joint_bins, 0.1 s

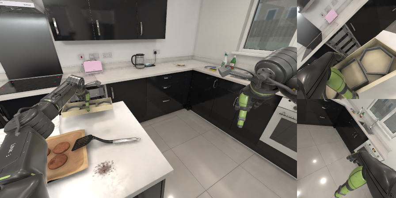R joints 96 14 -63 76 -124 98 -127, 592 -37 1185, 0 0 -100, 100 0 0, 96, tips 15 -12 123, 21 106 124, 4 106 125, -13 107 122, -28 104 102. L joints 82 69 -66 42 59 -63 27, 500 746 1038, 2 2 -100, -61 -79 -3, 96, tips 15 16 121, 21 -109 123, 4 -107 125, -12 -107 121, -28 -99 105. Torso joints 445. Base. Camera 103 51 1443, 76 46 -46, 52 -86 0

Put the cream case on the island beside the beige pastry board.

128 128 128 128 128 128 128 255 128 128 128 128 128 128 128 128 128 128 128 128 128 128 128 130 130 126 132 128 125 130 249 128 128 128 128 128 128 128 128 128 128 128 128 128 128 128 128 128 128 128
